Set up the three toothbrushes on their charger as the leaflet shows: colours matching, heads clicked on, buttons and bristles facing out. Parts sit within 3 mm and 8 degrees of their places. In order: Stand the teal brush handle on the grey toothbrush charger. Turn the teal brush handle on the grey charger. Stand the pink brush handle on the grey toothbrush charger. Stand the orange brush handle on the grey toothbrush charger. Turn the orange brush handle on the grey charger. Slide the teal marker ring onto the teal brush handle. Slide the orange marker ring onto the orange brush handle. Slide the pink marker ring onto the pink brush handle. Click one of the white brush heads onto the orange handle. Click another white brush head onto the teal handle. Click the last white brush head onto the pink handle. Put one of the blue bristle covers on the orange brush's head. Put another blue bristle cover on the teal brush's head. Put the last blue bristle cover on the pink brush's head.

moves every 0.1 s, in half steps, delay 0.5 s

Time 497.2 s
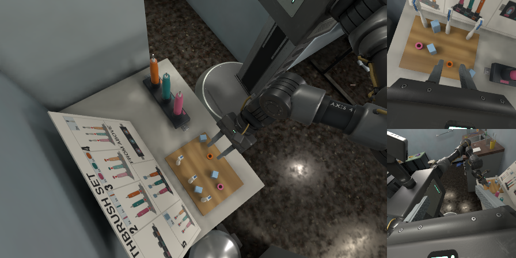C569 R526553417568535436430505428110e478583499 L541666288455582466440500580038e613579275

L493524495
L493532495
L492532493
L493530495
L495524496
L496512497500500500500
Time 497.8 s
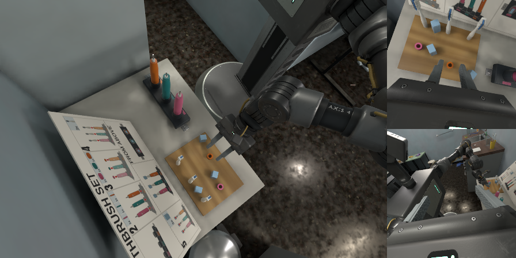C569 R526553417568535436430505428110e478583499 L540668288455582466440500580038e612581274

hold
hold
L501500502500500500462
hold
hold
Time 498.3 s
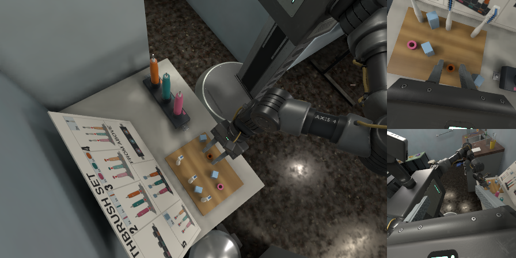C569 R526553417568535436430505428110e478583499 L538675286455582466439500580038e611587274

hold
hold
hold
L500496500
L500484500
L500472500
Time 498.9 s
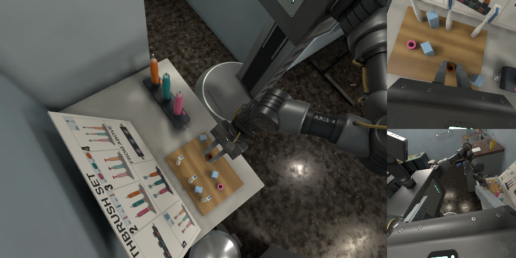C569 R526553417568535436430505428110e478583499 L538675286455582466439500580019e611587274

L500466500
L500468500e502470503
L500482500e499482503
L500494500
hold
